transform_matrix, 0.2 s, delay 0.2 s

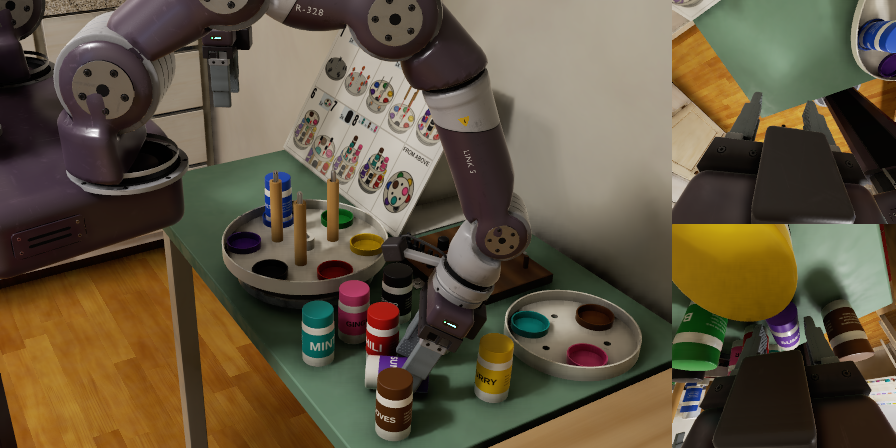R 314 -383 38, -29 29 -91, -69 -72 0, 55. L 410 196 201, 1 0 -100, -67 -74 0, 60. Base. Camera -275 -1000 704, 53 69 -48, 79 -61 0
right matrix: 0.659 -0.693 -0.294 0.314 -0.631 -0.721 0.285 -0.383 -0.410 -0.002 -0.912 0.038; gripper: 0.055
left matrix: 0.743 -0.670 0.006 0.410 -0.670 -0.743 0.000 0.196 0.005 -0.004 -1.000 0.201; gripper: 0.060
base: 0.000 0.000 0.000

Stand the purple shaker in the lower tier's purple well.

right matrix: 0.660 -0.692 -0.292 0.313 -0.631 -0.722 0.284 -0.382 -0.407 -0.003 -0.913 0.021
left matrix: 0.743 -0.670 0.006 0.410 -0.670 -0.743 0.000 0.196 0.005 -0.004 -1.000 0.200
